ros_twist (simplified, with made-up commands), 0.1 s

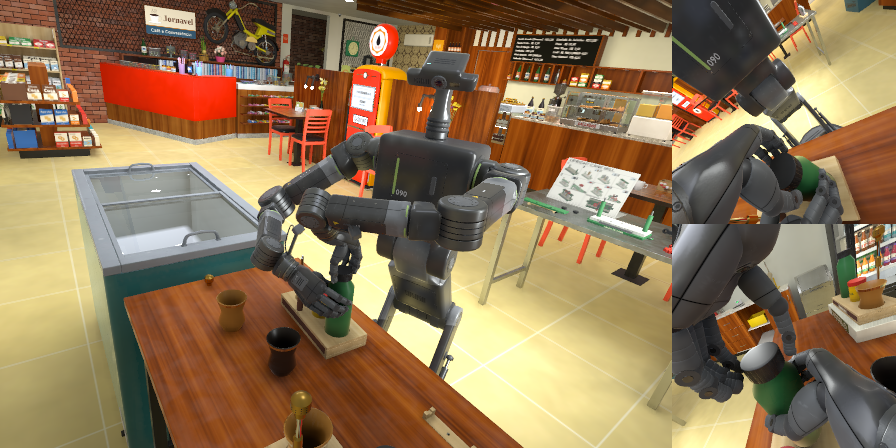R 345 -45 142, -70 50 -51, 57 82 1, 58, tips 16 12 125, 22 84 126, 4 86 125, -13 85 122, -28 81 109. L 349 -42 214, -2 2 -100, 99 -10 -2, 56, tips 15 -11 124, 21 -82 125, 4 -83 126, -13 -78 122, -28 -79 110. Base. Camera 1091 396 703, -78 -50 -38, -57 81 10

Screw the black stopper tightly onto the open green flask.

right_twist: {linear: {x: 0.000, y: 0.000, z: 0.000}, angular: {x: 0.00, y: 0.00, z: 0.00}}
right_gripper: {position: 0.043}
right_thumb: {thumb_x: 0.000, thumb_y: 0.000, thumb_z: 0.000}
right_index: {index_x: 0.000, index_y: 0.000, index_z: 0.000}
right_middle: {middle_x: 0.000, middle_y: 0.000, middle_z: 0.000}
right_ring: {ring_x: 0.000, ring_y: 0.000, ring_z: 0.000}
right_little: {little_x: 0.000, little_y: 0.000, little_z: 0.000}
left_twist: {linear: {x: -0.006, y: 0.000, z: 0.000}, angular: {x: 0.03, y: 0.00, z: 2.08}}
left_gripper: {position: 0.061}
left_thumb: {thumb_x: 0.000, thumb_y: 0.000, thumb_z: 0.000}
left_index: {index_x: 0.000, index_y: 0.000, index_z: 0.000}
left_middle: {middle_x: 0.000, middle_y: 0.000, middle_z: 0.000}
left_ring: {ring_x: 0.000, ring_y: 0.000, ring_z: 0.000}
left_little: {little_x: 0.000, little_y: 0.000, little_z: 0.000}
cmd_vel: {linear: {x: 0.000, y: 0.000}, angular: {z: 0.00}}
